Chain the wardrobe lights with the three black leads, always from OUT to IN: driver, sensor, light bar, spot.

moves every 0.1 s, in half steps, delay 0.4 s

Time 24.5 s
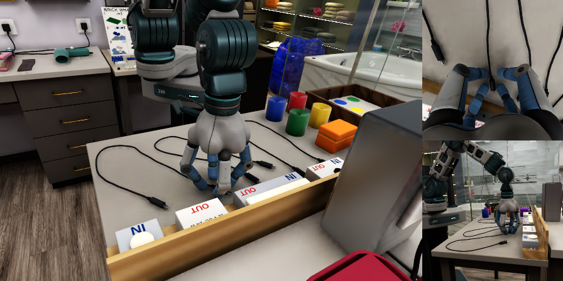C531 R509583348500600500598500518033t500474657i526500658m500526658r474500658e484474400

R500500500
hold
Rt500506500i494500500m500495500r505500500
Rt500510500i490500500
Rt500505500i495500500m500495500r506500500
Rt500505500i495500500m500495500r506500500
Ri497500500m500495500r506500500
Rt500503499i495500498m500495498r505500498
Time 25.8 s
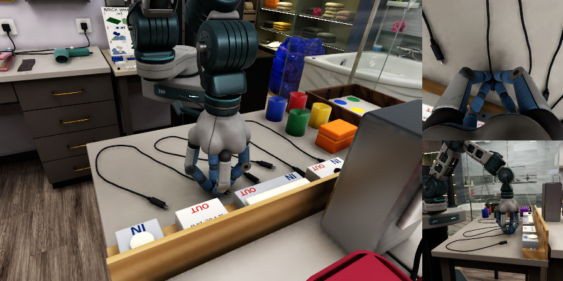C531 R510583348500600499598500518016t500484657i517500657m500519658r482500658e484474400

R502502497i493500496m500487493r513500493
Rt500499500i498500499m500493497r507500497
Rt500499501i499500500m500494498r506500498
hold
R503502499
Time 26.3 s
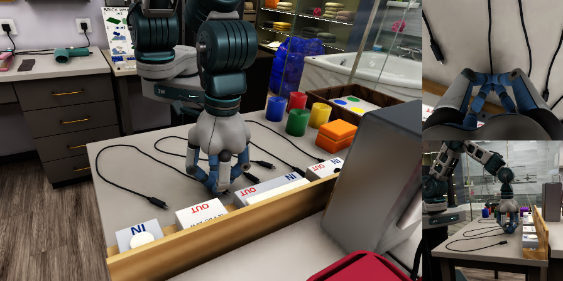C531 R509583348500600499598500518006t500490654i509500654m500516656r485500656e484474400

hold
hold
Ri499500500m500495498r505500498
Rm500498499r502500499
Rt500499500i501500500m500501500r499500500
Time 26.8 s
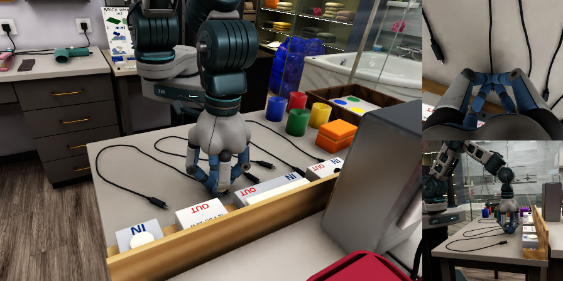C531 R510583348500600499598500517008t500489655i510500655m500516657r484500657e484474400

Rt500496500i504500500m500503500r497500500
Rt500494500i506500500m500505500r495500500
Rt500486502i514500502m500511500r490500500
Rm500512500r489500500
Ri509500502m500506500r494500500
Rm500500501
Ri502500501r501500501
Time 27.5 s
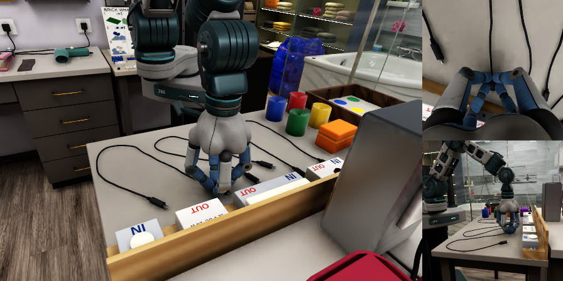C531 R510583348500600499598500517016t500485655i514500655m500520657r480500657e484474400

Rm500498500r501500500
R498500499m500498500
Rr501500500
R498500499
hold
hold
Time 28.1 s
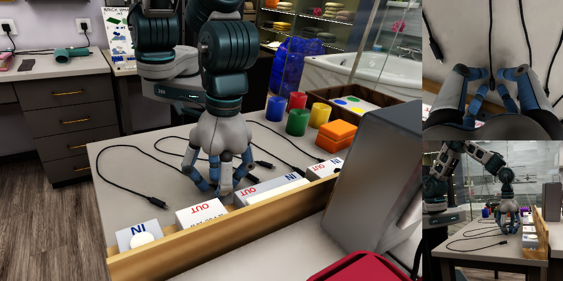C531 R510583348500600499598500518033t500474657i525500657m500527658r473500658e484475399

R499500502
hold
R499500502m500501500
Rt500505500i495500500m500495500r505500500
Rt500510500
Ri495500500m500495500r505500500
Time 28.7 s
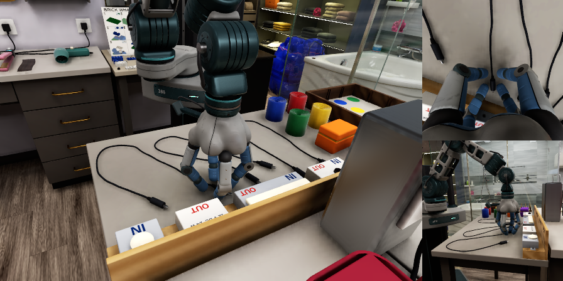C531 R510583348500600499598500517032t500474657i525500657m500525658r474500658e484475399

Rt500504500i495500500m500495500r505500500
Rt500502500i495500500m500495500r505500500
Rt500502499i496500498m500496498r504500498
Rt500509496i487500493m500486493r514500493
Rt500512493i482500489m500480488r520500488
Rt500513493i482500489m500478487r522500487
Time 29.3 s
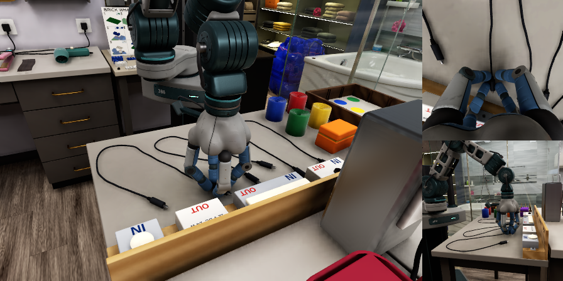C531 R510583348500600499598500518019t500483657i521500657m500521658r479500658e484474400

Rt500508496i489500494m500481490r518500490
R501500498t500506498i491500495m500484492r516500492
Rt500507497i490500494m500483491r516500491
R503502499t500506497i491500495m500485492r515500492
R503502499t500502499i496500498m500490495r509500496
